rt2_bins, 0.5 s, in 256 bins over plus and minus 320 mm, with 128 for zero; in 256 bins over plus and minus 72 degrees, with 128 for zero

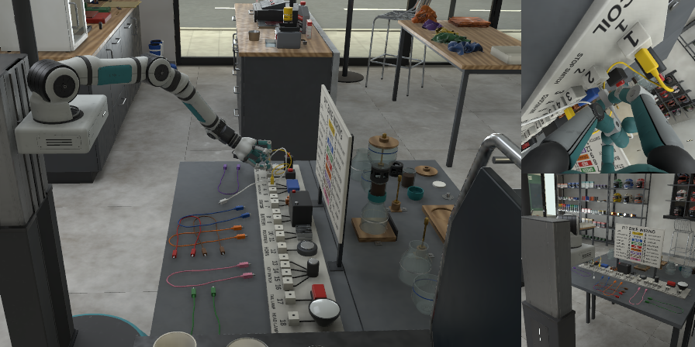R 733 397 71, 82 -18 -55, 53 -13 84, 38, tips 0 28 99, 12 -2 143, 16 21 108, -16 21 108, -12 -2 142. Base. Camera 561 -1636 1022, 6 90 -44, 100 -6 2

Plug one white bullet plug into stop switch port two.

0 128 128 124 128 128 128 193 128 128 128 128 128 128 128 128 128 128 128 128 128 128 128 128 128 128
